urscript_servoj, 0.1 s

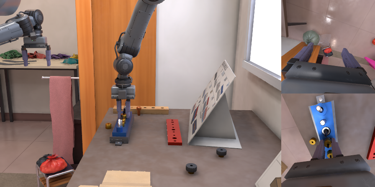R joints 33 83 -86 105 -40 -18 -70, 244 -475 62, 0 0 -100, -11 -99 0, 25. L joints 26 -13 -43 86 21 -115 24, 457 -76 249, 0 0 -100, 0 100 0, 94. Torso joints 559. Base. Camera -973 -480 466, 97 -5 -25, -5 -100 0
servoj([0.5807, 1.4438, -1.4941, 1.8375, -0.6987, -0.3129, -1.2184]) # right
rq_move(188) # right
servoj([0.4590, -0.2238, -0.7468, 1.5000, 0.3719, -2.0113, 0.4217]) # left
rq_move(0) # left
set_torso([0.559])
set_base([0.000, 0.000, 0.0000])

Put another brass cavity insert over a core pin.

servoj([0.5777, 1.4371, -1.4954, 1.8269, -0.6929, -0.3110, -1.2233]) # right
rq_move(255) # right
